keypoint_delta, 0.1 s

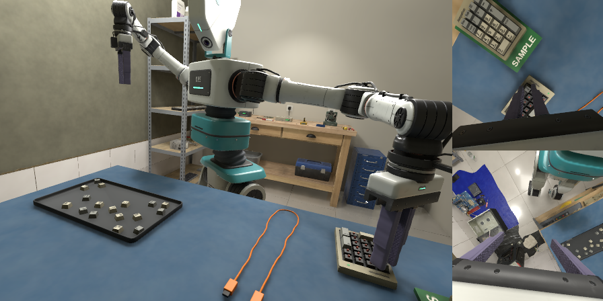R -416 -9 986, 0 100 0, 51 0 -86, 128. L 316 278 368, 0 100 0, -92 0 -38, 20. Camera 316, 2 25 97, 100 -8 0

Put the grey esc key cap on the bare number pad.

R500500500 L500500500485501493513501505
